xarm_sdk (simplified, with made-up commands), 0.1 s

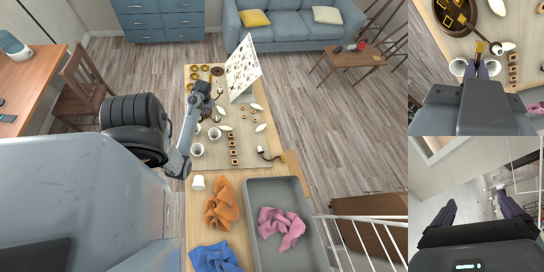R 579 -396 1481, 98 -5 18, 18 24 -95, 94. L 224 585 990, 10 10 -99, 87 -49 4, 11. Base. Head 85 63. Camera 165 62 1723, 4 44 -89, 100 -9 0
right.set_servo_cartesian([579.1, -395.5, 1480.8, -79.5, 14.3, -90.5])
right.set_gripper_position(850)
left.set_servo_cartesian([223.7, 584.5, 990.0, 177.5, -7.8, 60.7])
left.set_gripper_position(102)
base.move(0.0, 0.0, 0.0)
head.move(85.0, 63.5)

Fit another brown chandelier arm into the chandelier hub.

right.set_servo_cartesian([579.4, -395.3, 1480.9, -79.5, 14.3, -90.5])
left.set_servo_cartesian([191.5, 623.3, 975.9, 178.7, -10.6, 43.5])
left.set_gripper_position(3)
head.move(84.9, 63.5)
